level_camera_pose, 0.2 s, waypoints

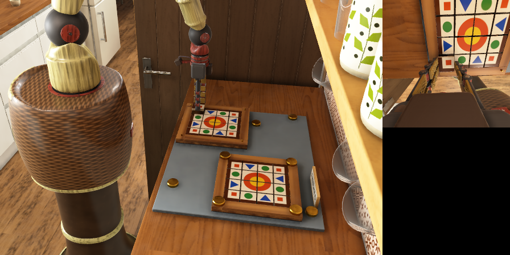R 33 770 1336, 0 100 0, -15 0 -99, 45. Base. Camera 843, 0 55 83, 100 0 0
R508693584500600500485500401045 B500500500

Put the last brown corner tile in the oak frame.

R508693584499600500485500401037
